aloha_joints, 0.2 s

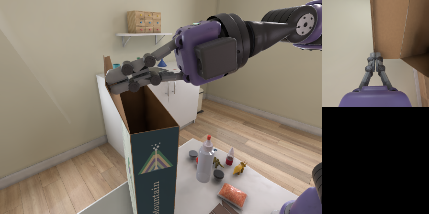R joints -19 -29 120 -39 15 -93, 237 249 386, 51 82 -27, -11 -26 -96, 0. Camera 68 338 439, 67 -61 -43, -67 -74 0
[-0.326, -0.504, 2.090, -0.684, 0.266, -1.623, 0.00]

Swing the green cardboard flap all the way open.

[-0.205, -0.551, 2.238, -0.803, 0.070, -1.676, 0.00]
